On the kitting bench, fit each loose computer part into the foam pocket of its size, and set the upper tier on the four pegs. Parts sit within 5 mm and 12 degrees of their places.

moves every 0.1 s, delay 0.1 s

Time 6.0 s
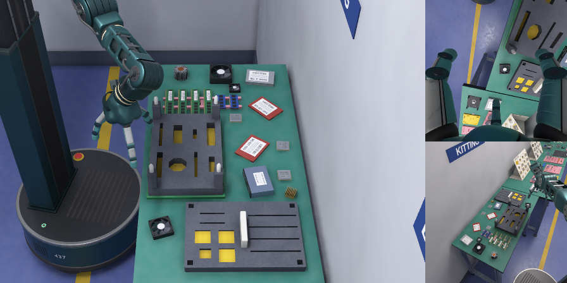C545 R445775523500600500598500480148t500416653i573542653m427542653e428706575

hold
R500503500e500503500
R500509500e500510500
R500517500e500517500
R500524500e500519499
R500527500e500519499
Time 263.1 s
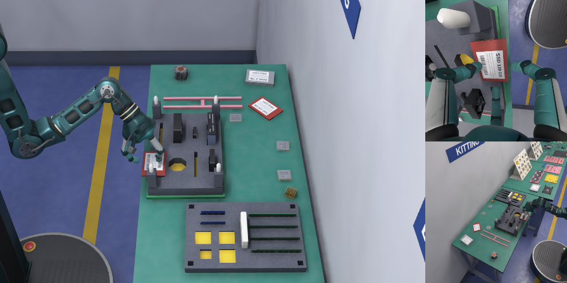C545 R454818552524597504424516563061t500462652i534520652m466519652e370787534

R495503497503512485500t500504500i496498500m504498500
R495504497504511485500i497498501m503498501
R495505497504511485500t500500501i499500500m500500501
R496506498505511485500t500504499i495497499m505497499
R497507499505510485500t500501500i498499500m501499500
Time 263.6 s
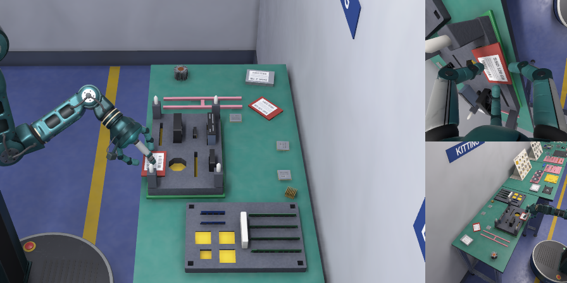C545 R452819551548588502444529578053t500466652i530517652m470517653e360787529

R498509499505508487500t500503499i496498499m505497499
R499512499504506490500t500499501i501500501m499500501
R502511500502503495500
R506507500
R510503500
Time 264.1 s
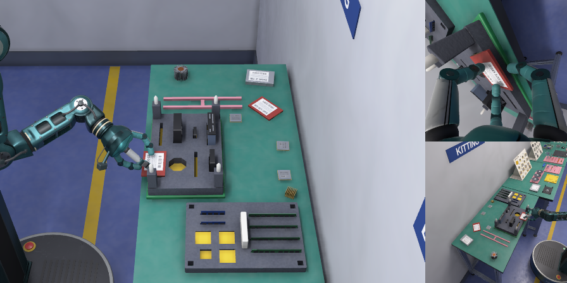C545 R452824550565576500461533586049t500467653i528516653m472516653e356786525

R512500500
R509496500500501504500
R505491500500501507500
R504486500500500509500
R506484500500499511500
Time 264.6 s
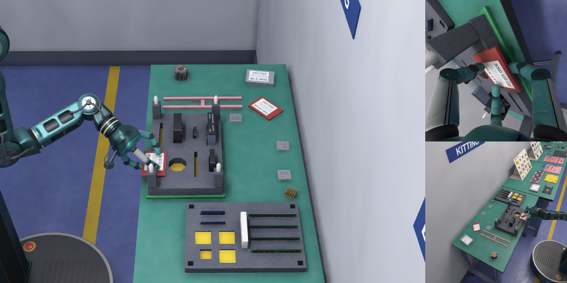C545 R457822550560580500460530586050t500467653i529517653m471517653e361787529

R508485500500500512500
R509487501500500513500
R510490501500500514500
R511491500500500514500
R512492499500500514500
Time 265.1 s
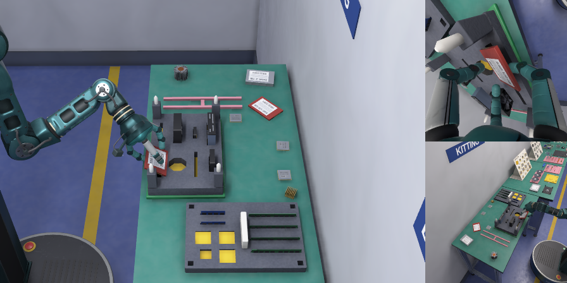C545 R460816550542591500454521586050t500467653i529517653m471517653e372787536

R512493499500500515500
R513495500499500516500
R514496500499500516500
R515497500500500516500
R514497500500500515500t500504500i497498500m503498500
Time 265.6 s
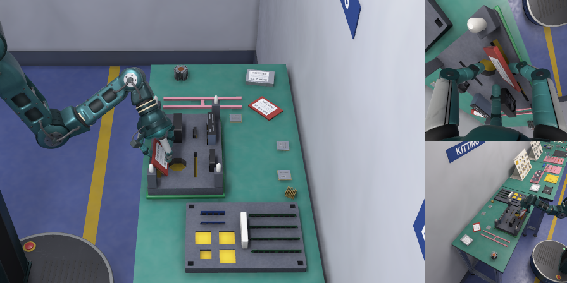C545 R467813550511599500450506586050t500467653i529517653m471517653e397781544

R509497500500500509500t500509500i492495500m508495500
R503497500t500513500i489494500m511493500
R499497500t500513500i489493500m512493500
R499497500t500504499i496498499m503498499
R500497500t500505498i493496497m507496497
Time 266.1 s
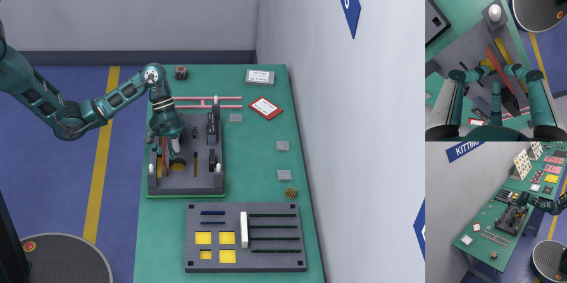C545 R469811550500600500449500586024t500481653i518510653m483510653e403778545

Rt500503500i497498500m503498500
R501499500i497498500m504498500
Rt500503501i498499501m503498501
Rt500505500i496498500m504498500
Rt500505500i496498500m504498500
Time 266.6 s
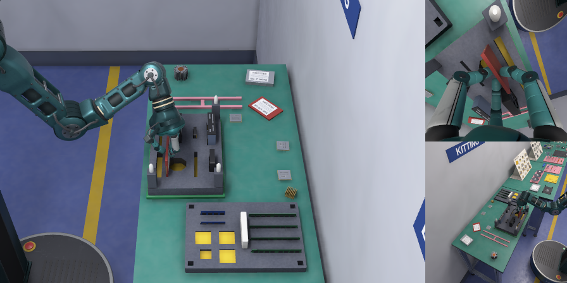C545 R470811550500600500449500586014t500485653i514508652m487507653e403778545

Rt500505500i499500500m505497500
Rt500500499m505497500
Rt500499499m505497499
Rt500502500i497498499m502499499
Rt500506498i492496496m506496496
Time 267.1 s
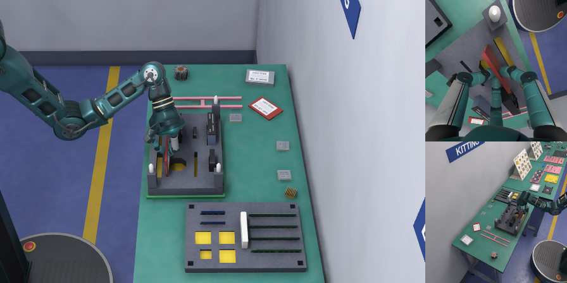C545 R470810550500600500449500586009t500488652i514508653m492505653e403778545

Rt500510496i488493493m510494493
Rt500510495i486492492m513493492
hold
R500498500
R500496500
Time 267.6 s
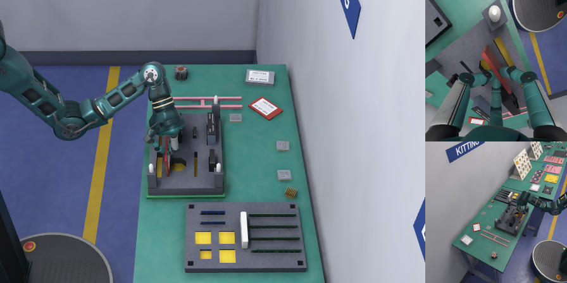C545 R470811550500600500449500586003t500492651i513508653m494504652e403778546

R502492500500500498500
R507487499501500494500
R512486498501500490500
R517492497501500487500
R520498498501499486500
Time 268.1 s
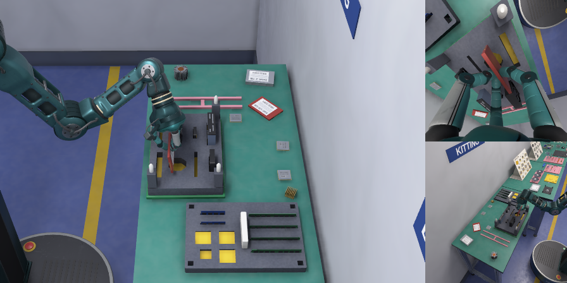C545 R474805550511599501449505586003t500492651i513508653m494504652e402778545

R521500498501499485500
R518505498501500487500
R512511498501500492500
R506512499500500496500
hold
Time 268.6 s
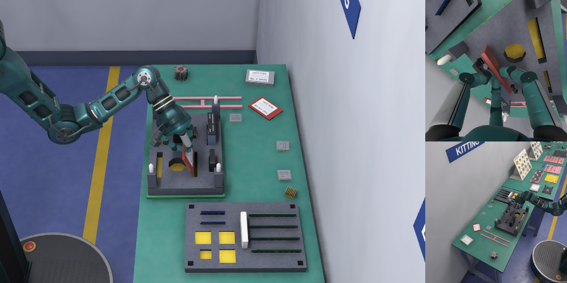C545 R483808549531595503451513586003t500492651i513508653m494504652e398780543

R501501500500500499500
R500500500
hold
R501500501
R503500502500500502500
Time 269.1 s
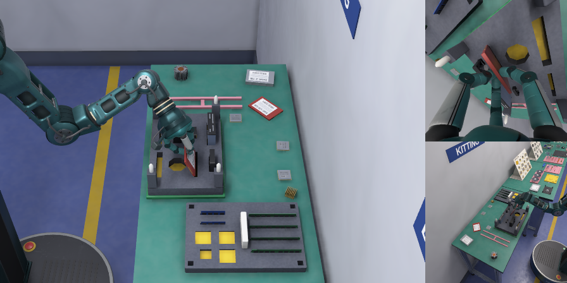C545 R484809549532595503451514586003t500492651i513508653m494504652e398780543

R504500503500500503500
R505501503500500503500
R505502503500500503500
R505501502500501503500
R502502501
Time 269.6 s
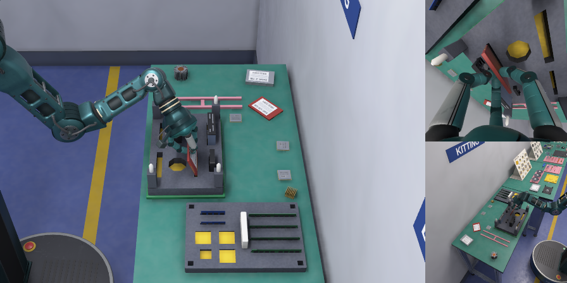C545 R486810550527596503451511586003t500492651i513508653m494504652e403778545

R501503500500500500500
R500503500
R499501499
R499501500498500500500
R499502501497500500500
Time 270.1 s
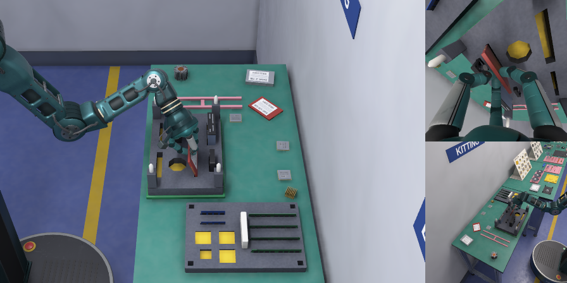C545 R486811550527596502451512586003t500492651i513508653m494504652e403778545

R498502501
R497501501500500501500
R500501500500500504500
R504501500500500507500
R506501500500500509500
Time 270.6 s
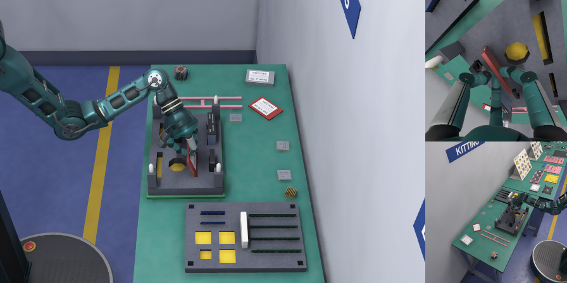C545 R486812551521598500450511586003t500492651i513508653m494504652e405777546

R506501500500500510500
R506501500500500510500
R506501500500500510500
R506501500500500509500
R506502500500500509500
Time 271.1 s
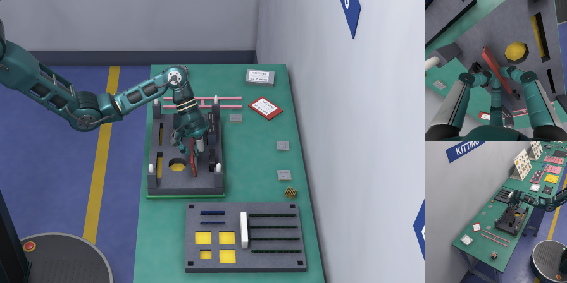C545 R489813551503600500449502586003t500492651i513508653m494504652e416770548

R506502500500500509500
R505502500500500506500
R503504500
R501505500
R500505500
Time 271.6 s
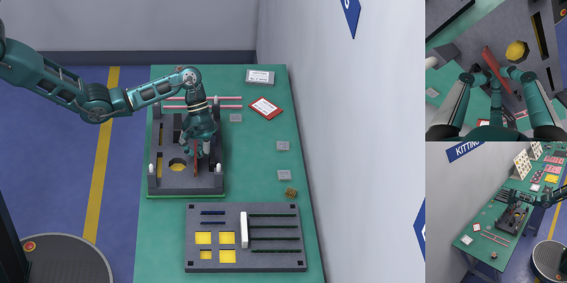C545 R491815551494600500449497586003t500492651i513508653m494504652e422765548

R500505500
R500506500
R500505500
hold
hold
